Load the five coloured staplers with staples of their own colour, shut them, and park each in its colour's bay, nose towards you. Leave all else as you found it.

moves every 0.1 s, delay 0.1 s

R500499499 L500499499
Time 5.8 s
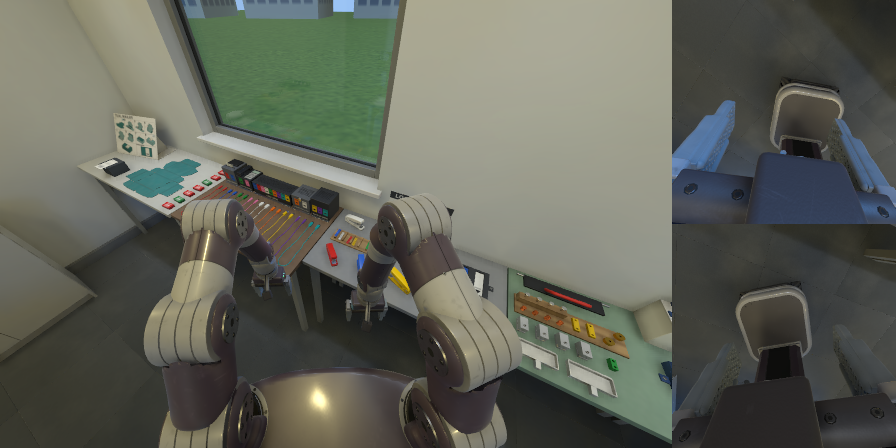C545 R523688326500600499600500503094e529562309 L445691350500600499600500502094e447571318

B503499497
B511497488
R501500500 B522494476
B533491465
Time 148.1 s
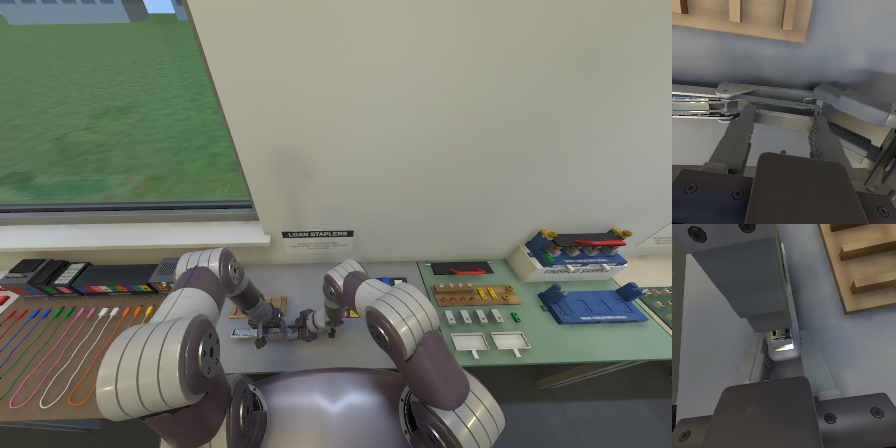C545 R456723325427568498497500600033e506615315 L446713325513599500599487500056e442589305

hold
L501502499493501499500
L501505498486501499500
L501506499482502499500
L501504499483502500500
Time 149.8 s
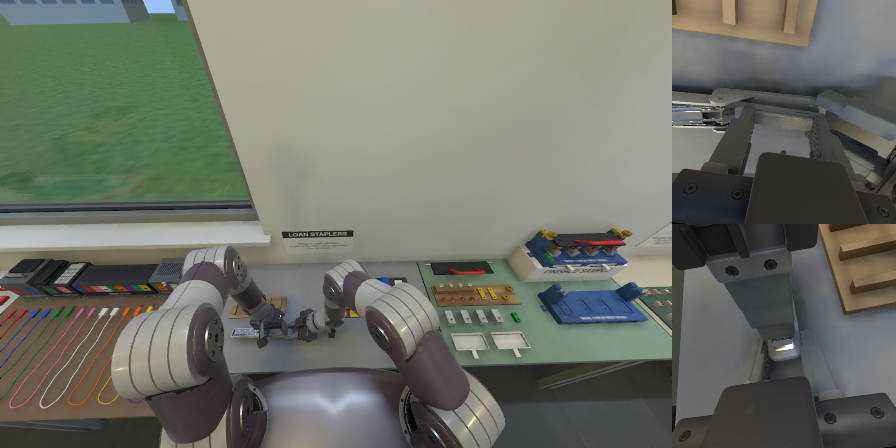C545 R456723325427568499498500600033e506615316 L446717325513599500599487501056e441593309

L501499499
hold
hold
hold
L501500498500500500506
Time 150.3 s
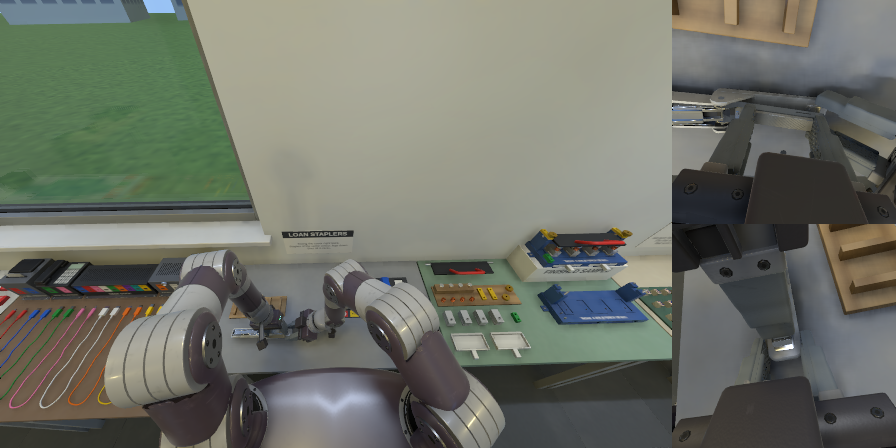C545 R456723325427568498498500600033e506615315 L446717325513599501599487500056e442593306

hold
hold
hold
L500497499
L499488499
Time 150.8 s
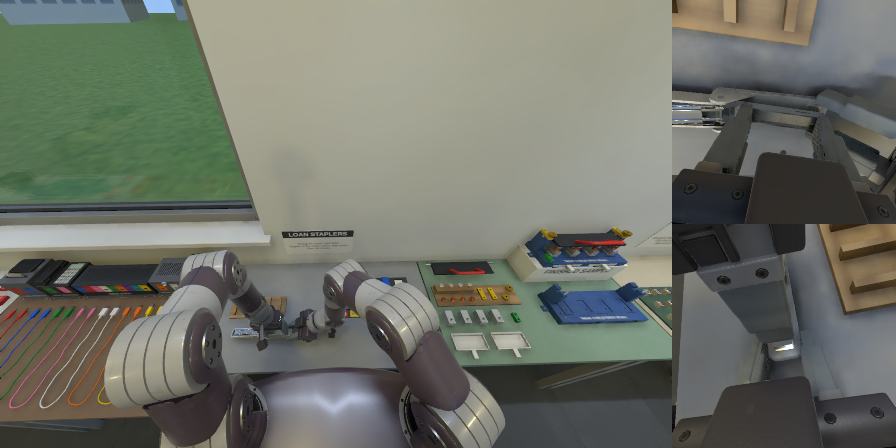C545 R456723325427568498498500600033e506615315 L446718325513599501599487500062e442593306

L498481499
L499485498
L500494499
hold
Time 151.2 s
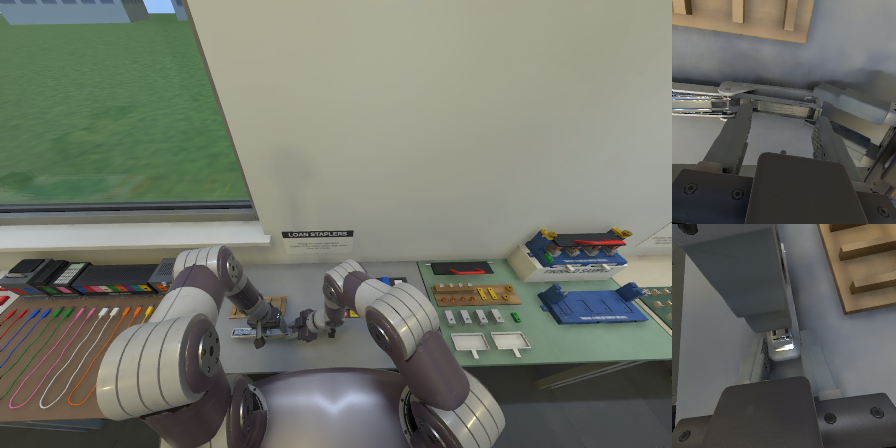C545 R456723325427568498498500600033e506615315 L445712325513599501599487500062e441588305

hold
L486495499500514502486
L472491498500528503500
L463492498501540504500
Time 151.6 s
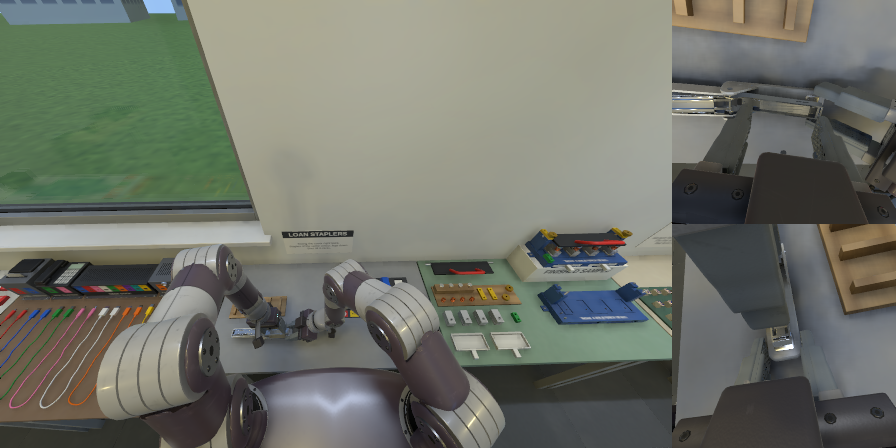C545 R456723325427568498498500600033e506615315 L443712325512599500599488493062e440587306

L461496497501546504500
L461498497502549505500
L462499498503550505500
L462501498503551504500
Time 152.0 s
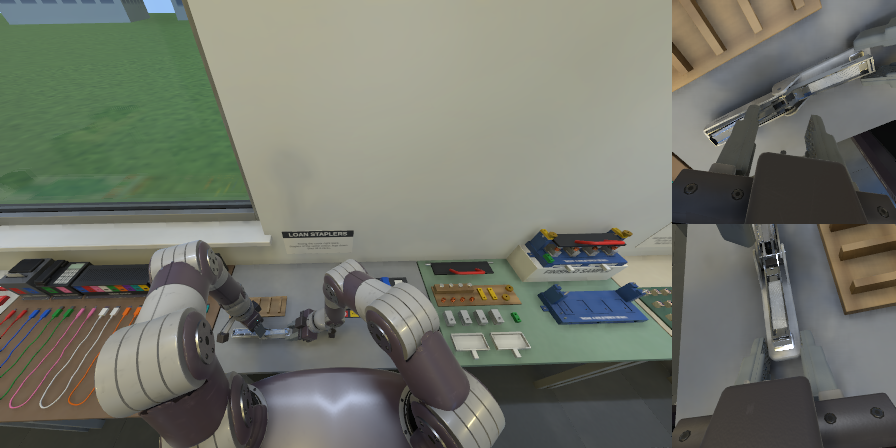C545 R456723325427568498498500600033e506615315 L428710324507600496577492436048e432586305

L461504498503549503500
L465512499503542503500
L473521499503532502500
L485526499502519502500
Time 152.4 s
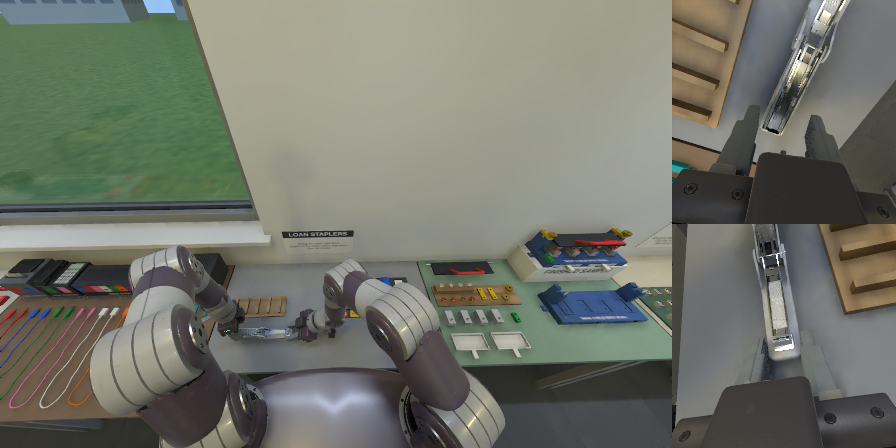C545 R456723325427568498498500600033e506615315 L412712324501600498520498402048e424589304

L494525499
L500515499
L501505499501500500479
hold
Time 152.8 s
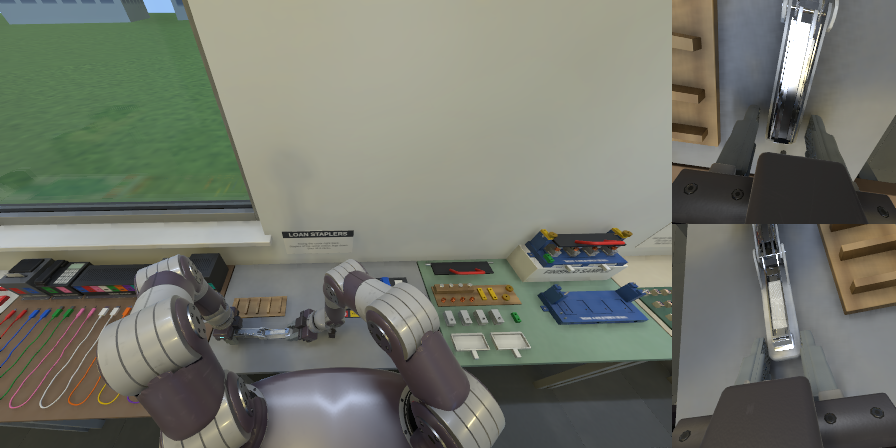C545 R456723325427568498498500600033e507615315 L408722324500600500503500400048e420598305

L501499498500500500500
hold
L501499499
hold
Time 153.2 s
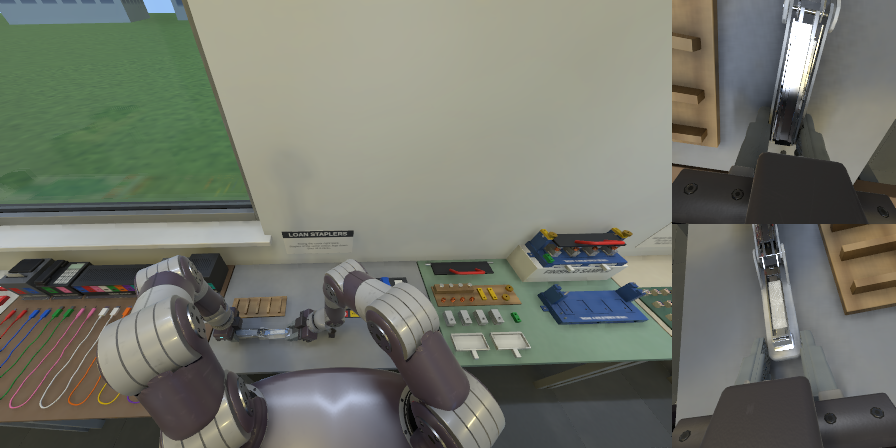C545 R456723325427568498497500600033e506615315 L408722324500600500504500400028e420598305

hold
L499494499
L498487499
L499479499
L501474500
L507469500
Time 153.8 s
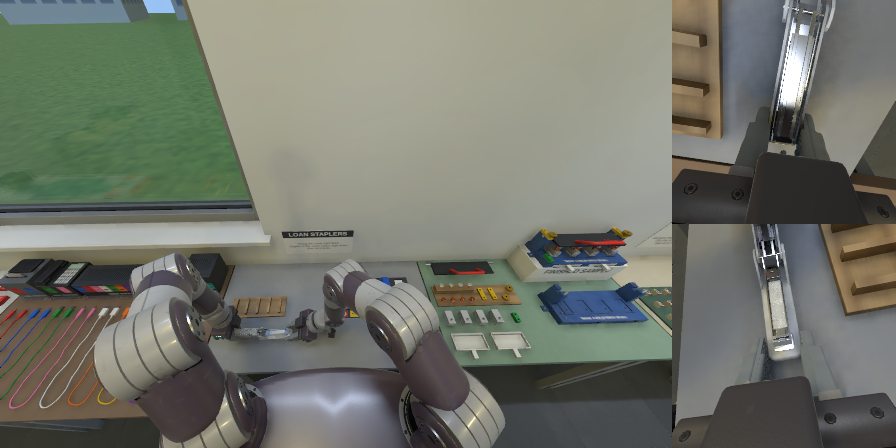C545 R456723325427568498497500600033e506615315 L408718324500600500504500400028e420594304

L513465500
L522464500
L531467501
L539474501
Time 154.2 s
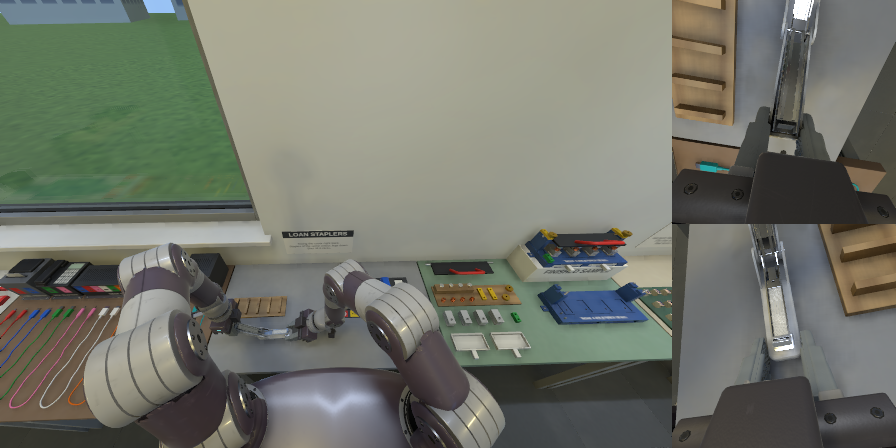C545 R456723325427568498497500600033e506615316 L413705324500600500504500400028e426582301

L543481501
L546490501e529490498
L547498502e528497501
L545507501e526504506
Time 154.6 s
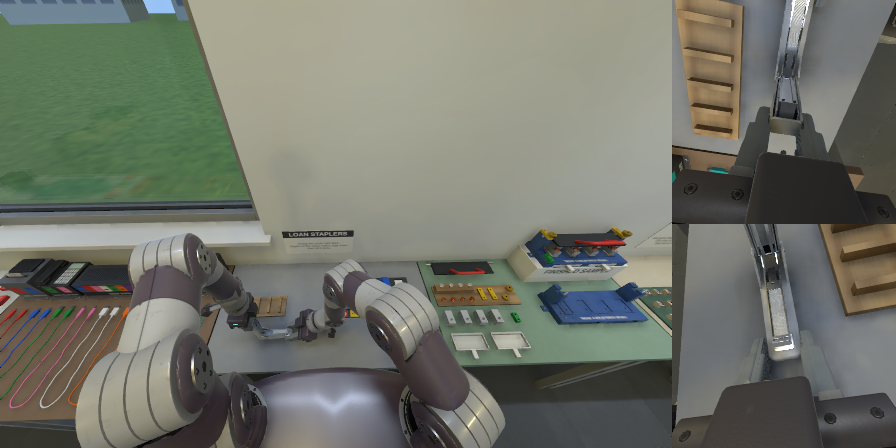C545 R456723325427568498497500600033e506615316 L429696325499600500503500400028e438574299

L541514502
L534520501
L527522501
L520522500
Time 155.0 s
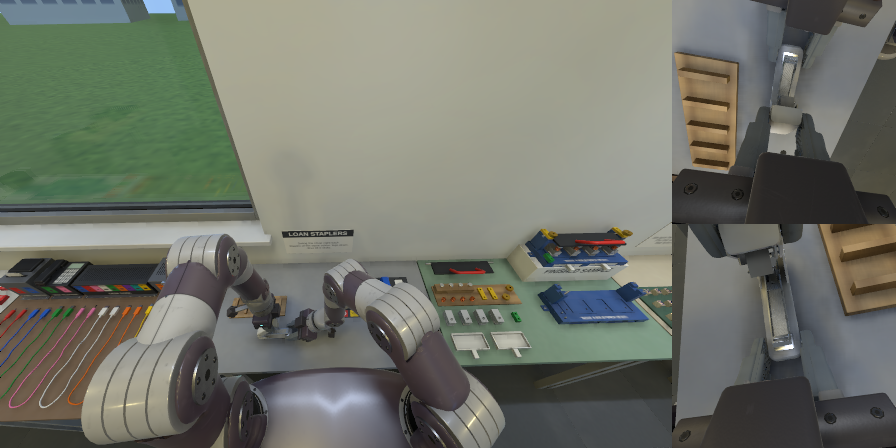C545 R456723325427568498497500600033e506614316 L445701325499600500503500400028e448578303

L515520500501500499490
L511517500501500499490
L508513499500500500490
L506510499
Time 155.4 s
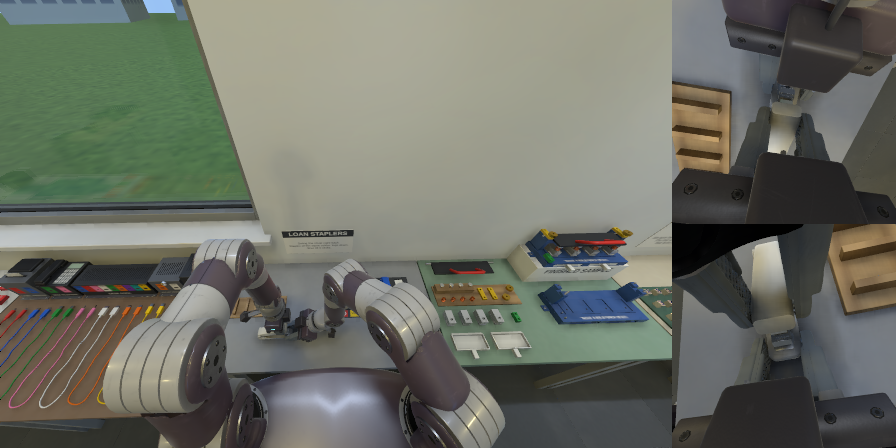C545 R456723325427568498498500600033e506614315 L451710326499600500504500400028e452585307

L505507499500500498500
hold
hold
hold
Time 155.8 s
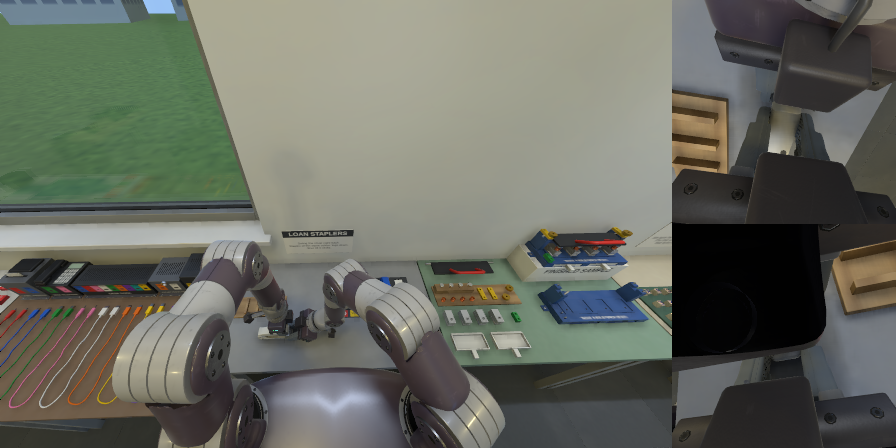C545 R456723325427568498498500600033e506615316 L452713326498600500504500400028e453587309

hold
hold
R501500499500499500513 L502500499500500498516
L502499499
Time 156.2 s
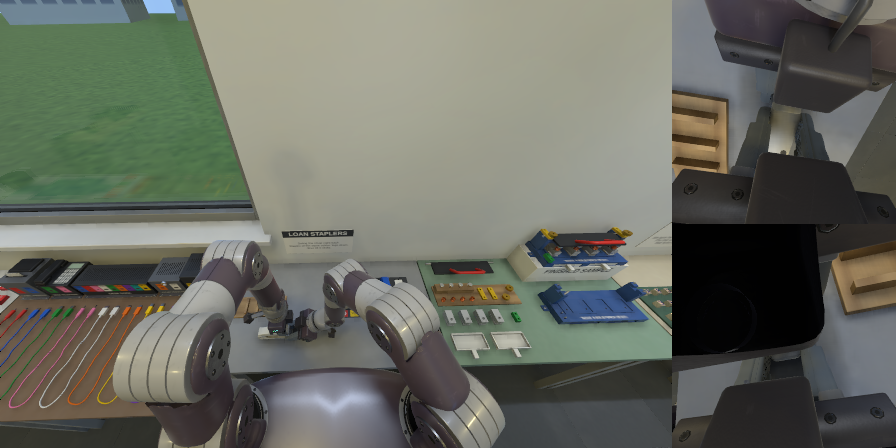C545 R456723325427568498498500600033e506614316 L452713326499600500504500400027e453587309

L502498499
R500498498500500499500 L500495499e499496495
R496490498501500497500 L491483498e493488488
R491481499501500495500 L479472498500498500516
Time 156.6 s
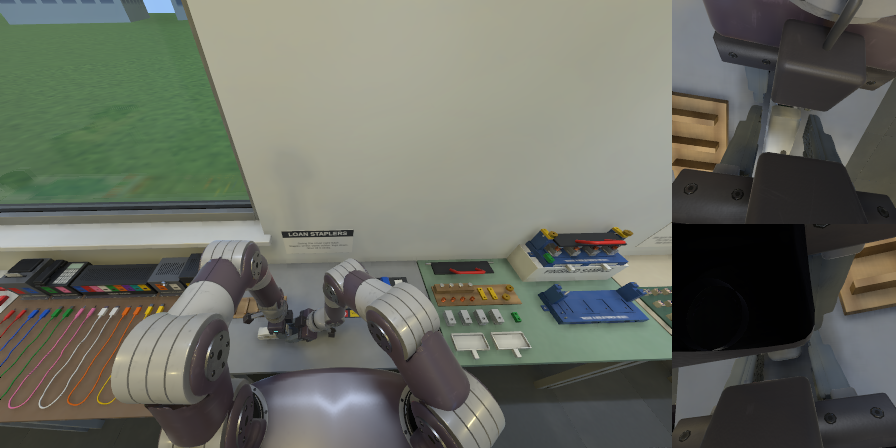C545 R456723325427569498497500600046e506614315 L452712325500600500504500400043e452587308

R489478499501500494500 L460470496500492500500
R491482498500500495500 L444475494500486501500
R495488500500500497500 L434480493500482501500
R498495500500500499460 L432485493500480501500
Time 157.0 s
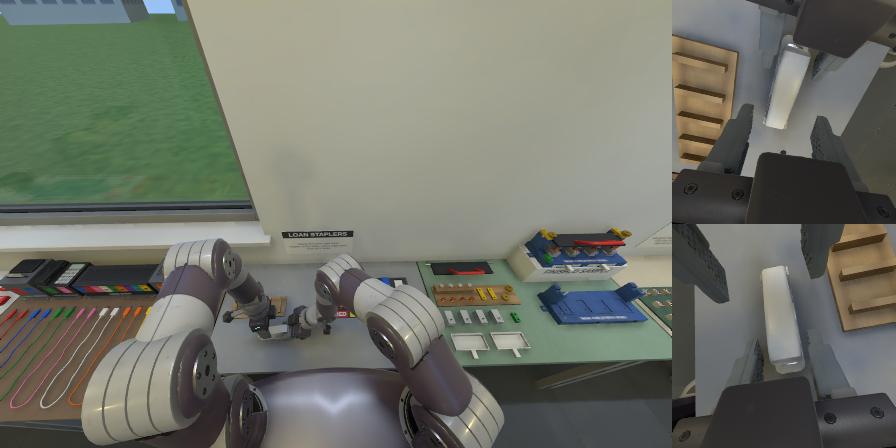C545 R452716325433574498497499600046e502606313 L437702325501600500514500401059e442579301

R501499499500500500460 L436488494500481501500
R501500499500500500466 L443489493499483501500
L456491493499488501500
L469494495499493502500
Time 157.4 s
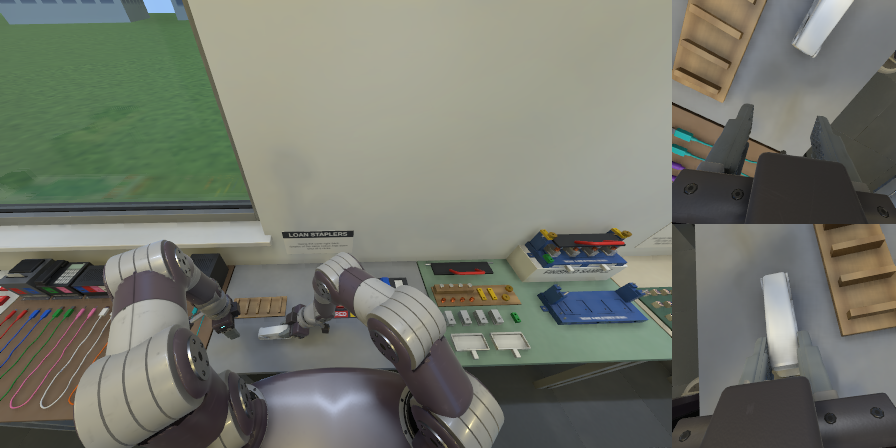C545 R452715325433575498497500600028e502604312 L412697322501600501539500408059e427576296

L484496497
R501497499 L495498499500499501500
R501483499
R501465499
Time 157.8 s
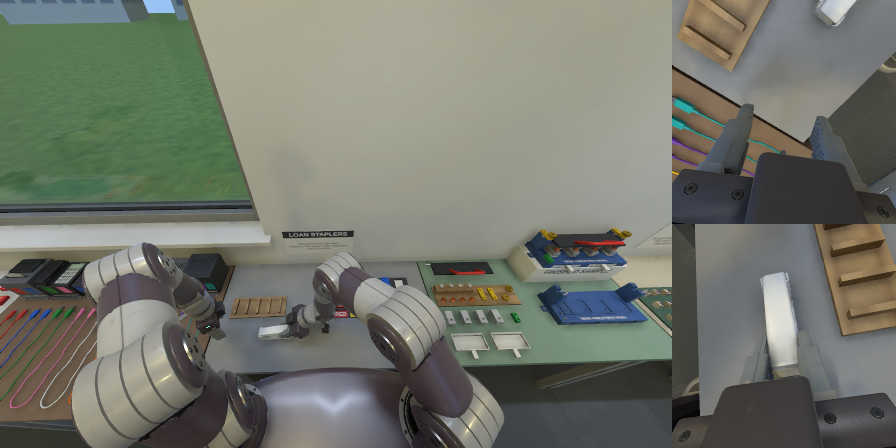C545 R452715325434575498497500600028e502604312 L403696321501600500545500411059e423576295

R501448499500503501500
R505440500500506501500
R524450502500511500500
R544467504499516500500
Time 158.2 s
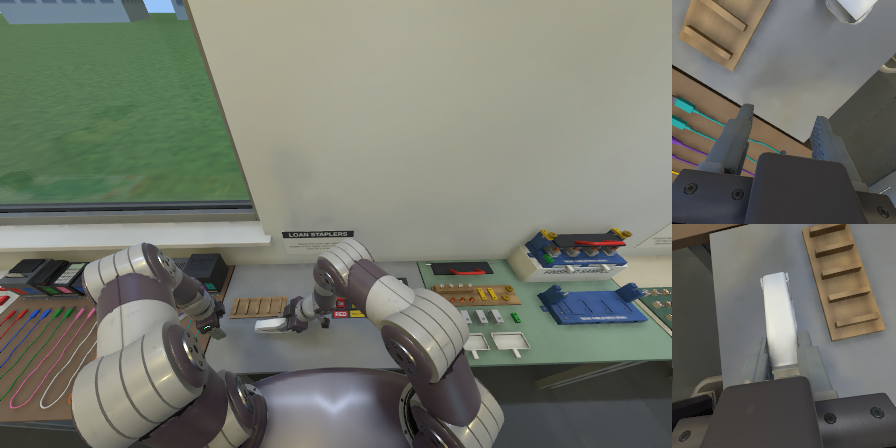C545 R453697325434575501502499600028e506586308 L403696321500600500545500411059e423576295

R559484506499521500500
R566494508500523500500
R569500507500525499500
R570500507500526499500
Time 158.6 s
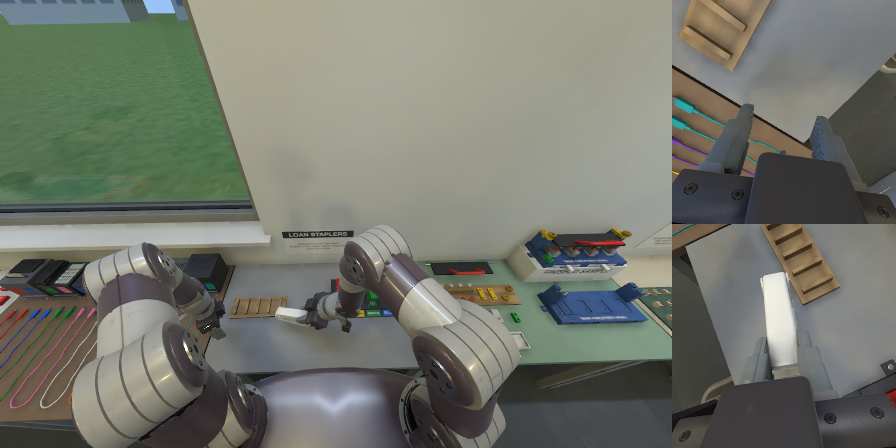C545 R474688328437575519529500596028e519576305 L403696321500600500545500411059e423576295

R570500507499528498500
R571500507499529498500
R571500507500529499500
R572500507500529499500
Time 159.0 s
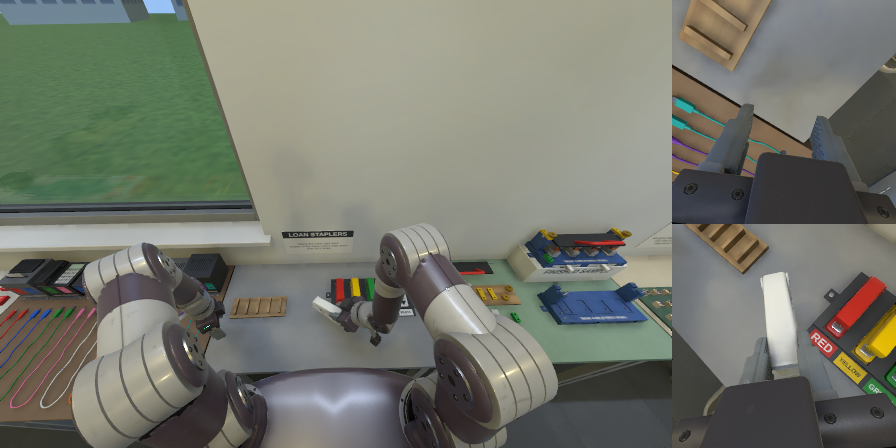C545 R503688331450577540563500578028e533574305 L403696321500600500545500411059e422576295

R573500506499529499500
R573500505499528499500
R572499505500527499500
R572499504500526499500
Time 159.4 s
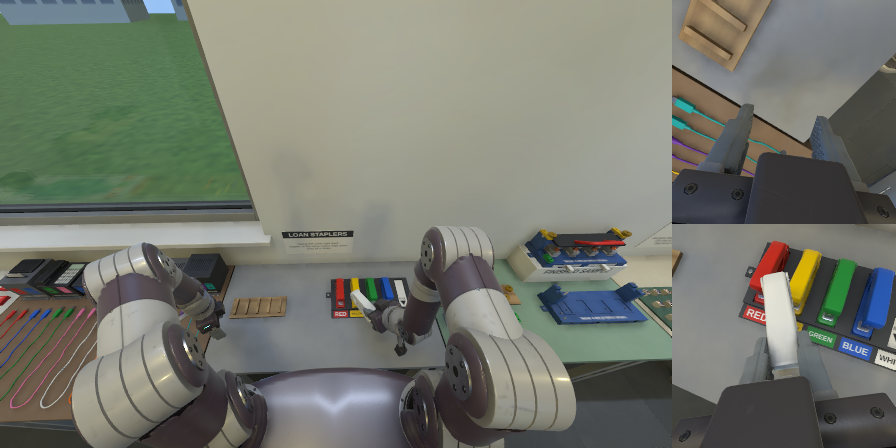C545 R532688333470578555588501547028e550574304 L403696321500600500545500411059e422576295

R573499504499524499500
R570501504499522499500
R559510503499518499500
R544520502500514499500
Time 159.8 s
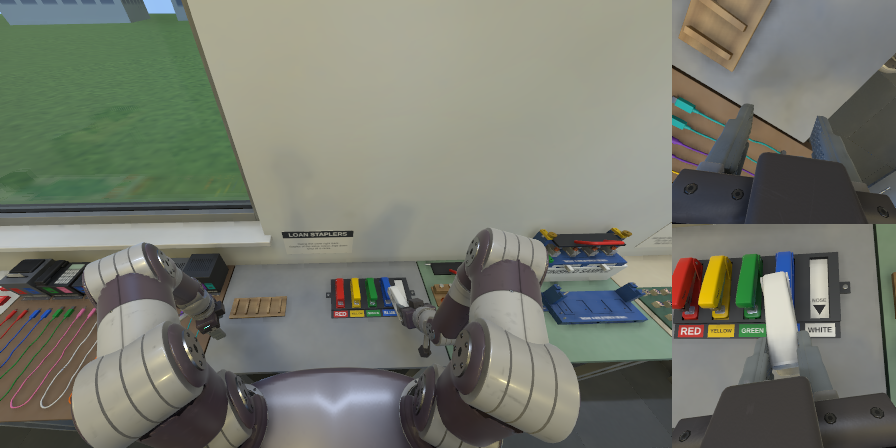C545 R560688335490578561599501516028e567573301 L403696321500600500545500411059e422576295

R525525500
R510522499500503499500
R502513499
hold
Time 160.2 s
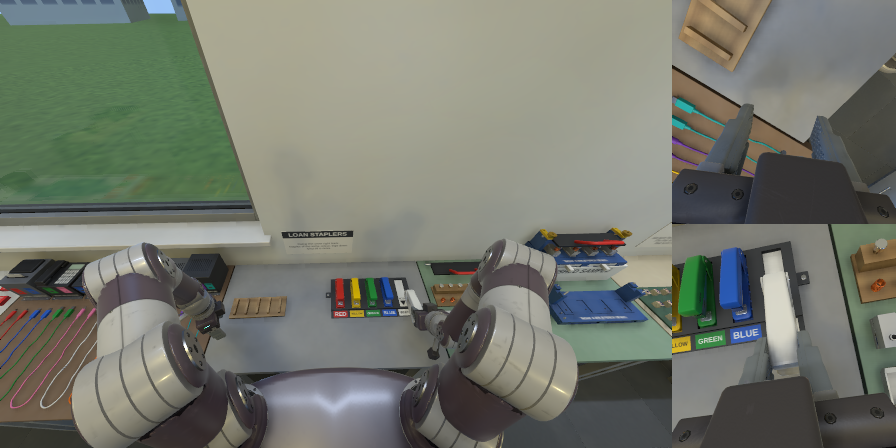C545 R572698336498579561600500503028e575583302 L403696321500600500545500411059e422576295

hold
hold
R500499499
R500500501
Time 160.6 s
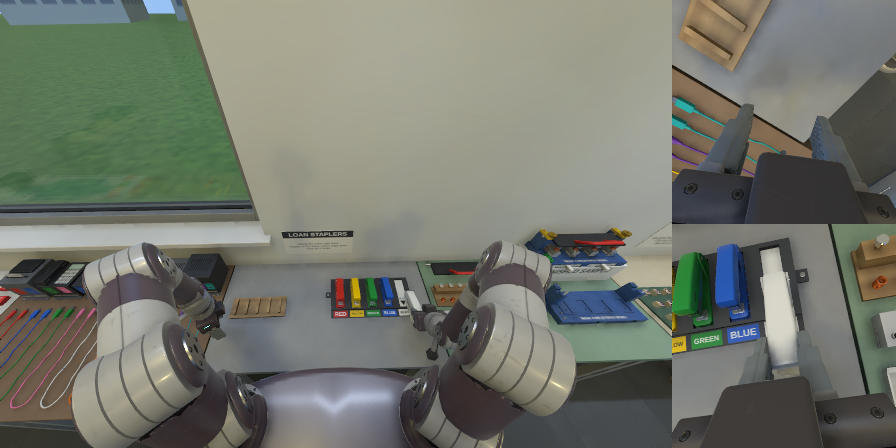C545 R572699336498579561600500503028e575584303 L403696321500600500545500411059e422576295

R499502511
R497505522
R495509533
R495511538
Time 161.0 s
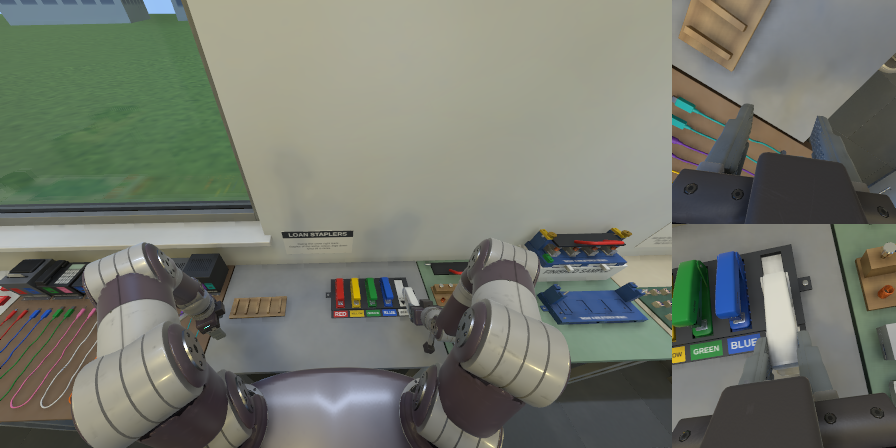C545 R571701343499579561600500503028e573585306 L403696321500600500545500411059e422576295

R495511536500501500500
R496510530
R497510521
R499511513
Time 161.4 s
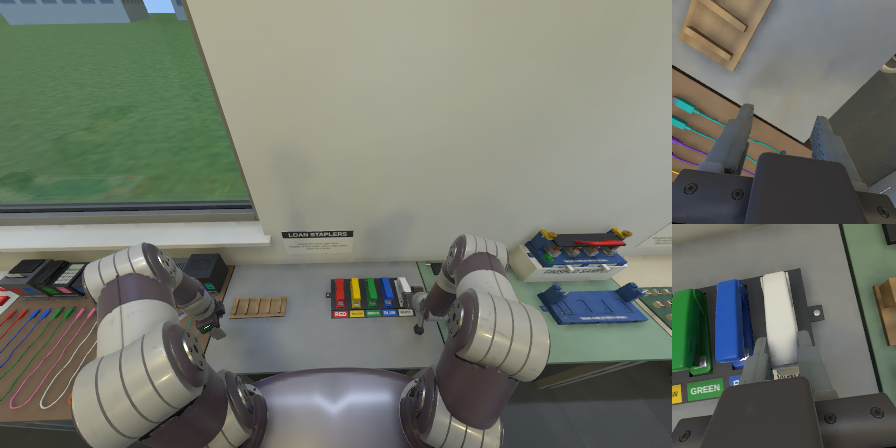C545 R569707356499580561600499502028e568591313 L403696321500600500545500411059e422576295

R501510507
R501507503
R500504501
R500502502502500499500
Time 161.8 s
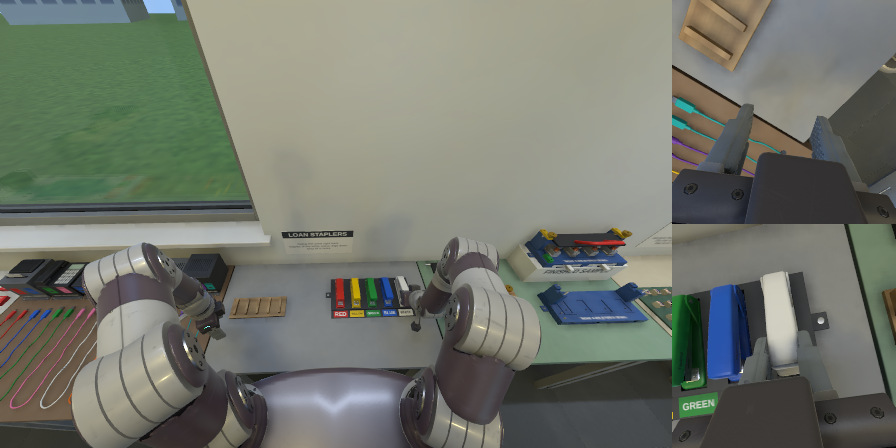C545 R569711360499579561600499502028e567595316 L403696321500600500545500411059e422576295

R500502500504500500500
R500503497506500500500
R500501498505500500500
hold
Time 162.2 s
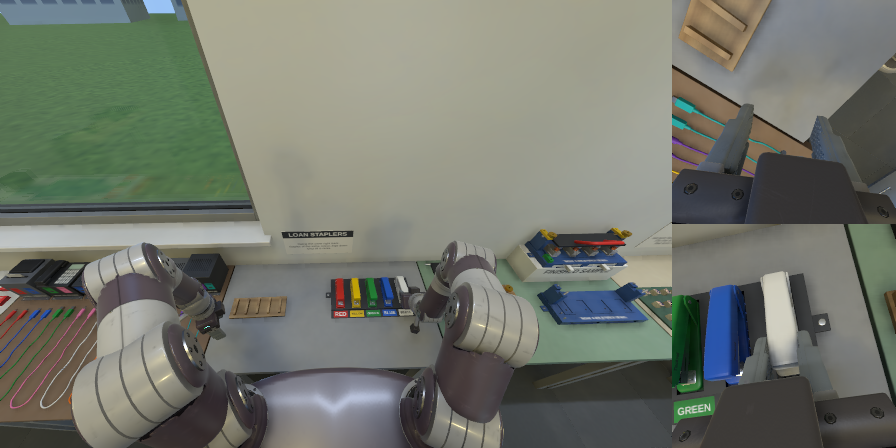C545 R569713360499576565600499502028e568599316 L403696321500600500545500411059e422576295

hold
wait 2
R501501498
R501503498501500500512
hold
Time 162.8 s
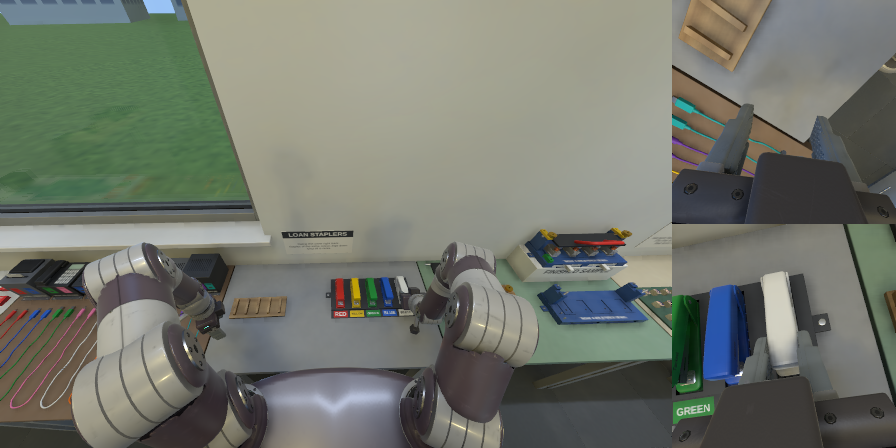C545 R569713360499575566600499502028e568600316 L403696321500600500545500411059e422576295

hold
hold
hold
hold
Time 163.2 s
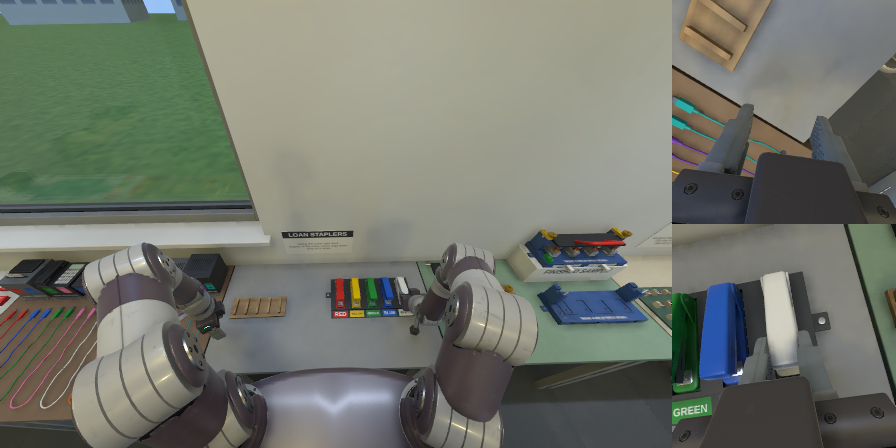C545 R569714359500575566600499502033e568600316 L403696321500600500545500411059e422576295

hold
hold
R500498498
R500489490
R500478480500500500520
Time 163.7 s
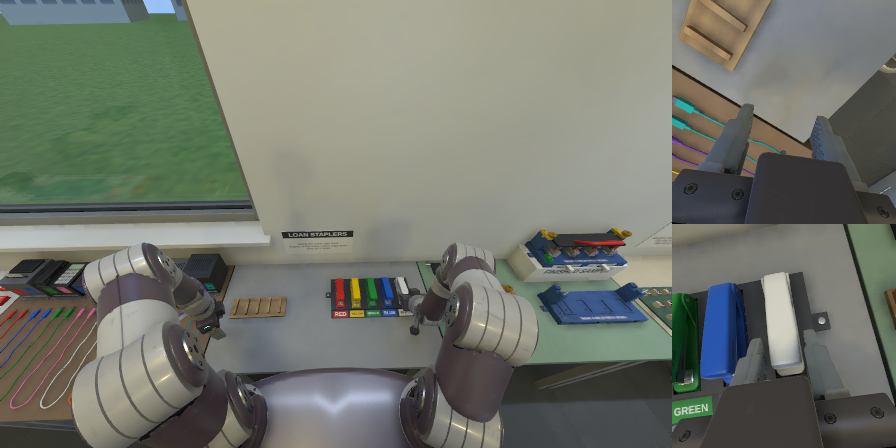C545 R569713359500575566600499502040e568600316 L403696321500600500545500411059e422576295

R500467474
R500462472
R500465476
R500474482
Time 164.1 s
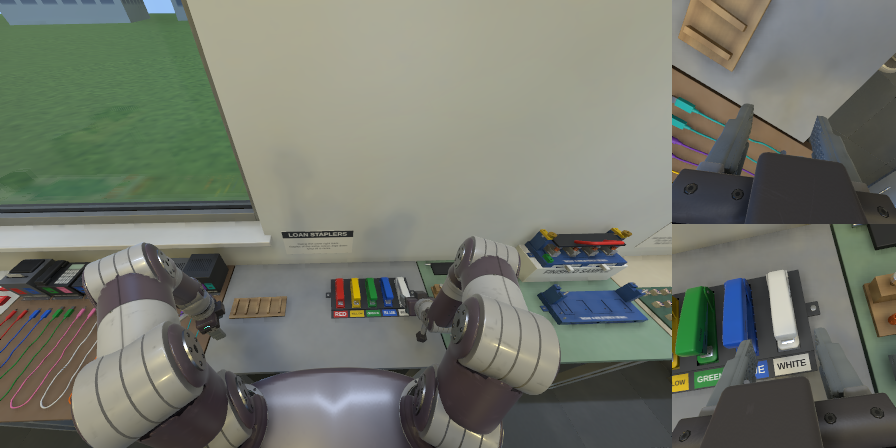C545 R570699349500575566600499502060e569588310 L403696321500600500545500411059e422576295

R500486490
R500495496
hold
hold
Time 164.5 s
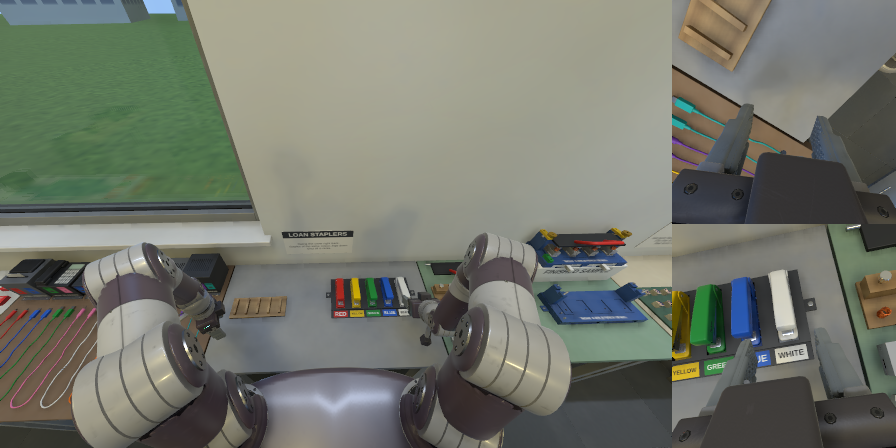C545 R569694346500575566600499502060e569581306 L403696321500600500545500411059e422576295

hold
hold
hold
hold
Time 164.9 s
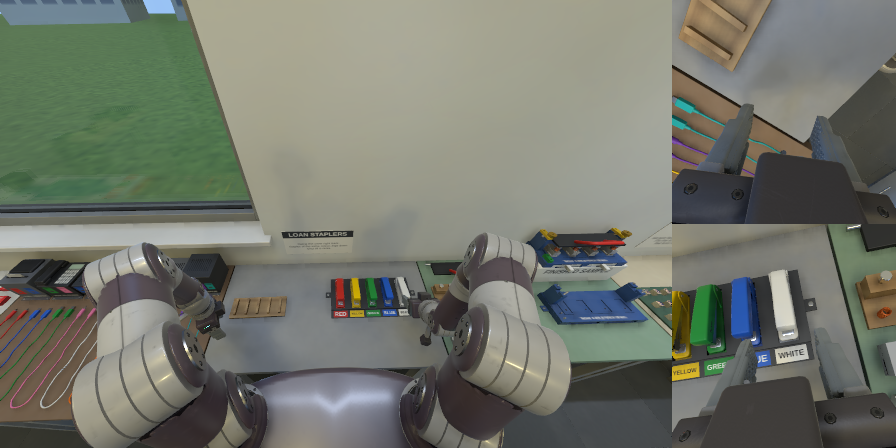C545 R569694346499575566600499502060e569581306 L403696321500600500545500411059e422576295

hold
hold
hold
hold
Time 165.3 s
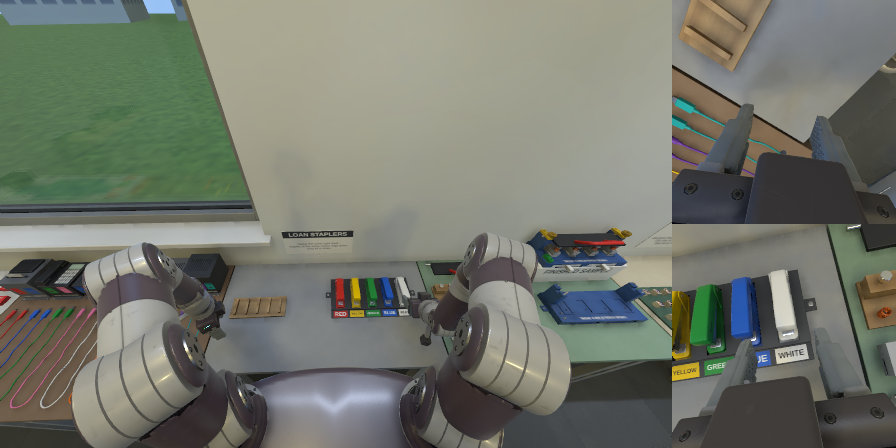C545 R569694346499575566600499502060e569581306 L403696321500600500545500411059e422576295

done
